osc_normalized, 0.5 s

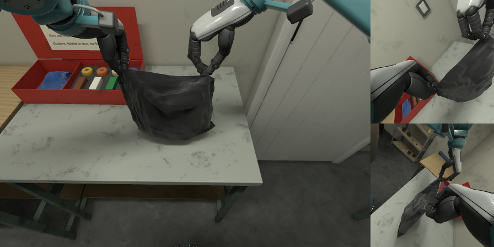R 482 -49 1117, 1 0 -100, 9 100 0, 0, tips 16 43 123, 22 55 125, 5 52 123. L 482 141 1117, 1 0 -100, -99 14 -1, 0, tips 15 -44 122, 21 -55 125, 5 -51 123. Base. Head 0 52. Camera 145 0 1352, 62 0 -78, 0 -100 0

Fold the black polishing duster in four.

[0.228, -0.006, -0.036, 0.000, -0.129, -0.013, 1.00, 0.000, 0.000, 0.000, 0.000, 0.000, 0.000, 0.000, 0.000, 0.000, 0.231, -0.001, -0.034, 0.001, -0.128, -0.001, 0.99, 0.000, 0.000, 0.000, 0.000, 0.000, 0.000, 0.000, 0.000, 0.000, 0.000, 0.000, 0.000, 0.000, 0.000]
